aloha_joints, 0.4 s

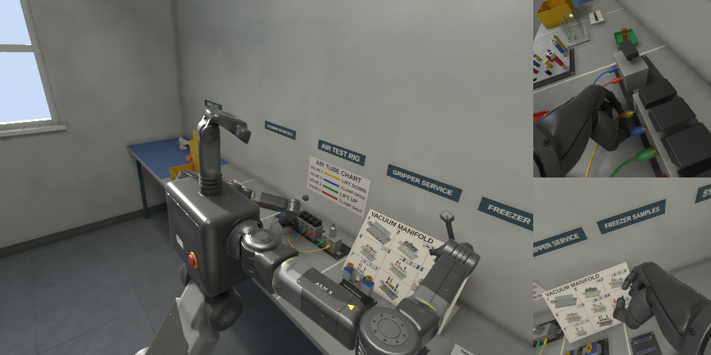R joints 91 88 -85 96 102 -37 49, 514 -445 370, 39 67 -64, 87 -49 1, 8, tips 17 31 106, 18 64 108, 6 43 74, -10 41 66, -21 39 59. L joints 58 29 -77 71 29 -85 147, 586 263 32, 40 -13 -91, 1 -99 15, 0, tips 18 -35 106, 19 -56 108, 7 -46 62, -10 -44 56, -22 -42 50. Torso joints 366. Base. Camera -345 -702 924, 55 72 -41, 80 -60 3
[1.006, 0.513, -1.339, 1.246, 0.509, -1.482, 2.570, 0.00, 0.018, -0.035, 0.106, 0.019, -0.056, 0.108, 0.007, -0.046, 0.062, -0.010, -0.044, 0.056, -0.022, -0.042, 0.050, 1.593, 1.538, -1.477, 1.669, 1.789, -0.653, 0.863, 0.08, 0.017, 0.031, 0.106, 0.018, 0.064, 0.108, 0.006, 0.043, 0.074, -0.010, 0.041, 0.066, -0.021, 0.039, 0.059, 0.366, 0.000, 0.000, 0.000]

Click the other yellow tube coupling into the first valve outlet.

[1.010, 0.503, -1.337, 1.220, 0.510, -1.471, 2.559, 0.00, 0.019, -0.050, 0.098, 0.022, -0.041, 0.099, 0.007, -0.046, 0.062, -0.010, -0.044, 0.055, -0.022, -0.042, 0.050, 1.593, 1.537, -1.477, 1.669, 1.789, -0.653, 0.863, 0.08, 0.017, 0.031, 0.106, 0.018, 0.064, 0.108, 0.006, 0.043, 0.074, -0.010, 0.041, 0.066, -0.021, 0.040, 0.060, 0.366, 0.000, 0.000, 0.000]
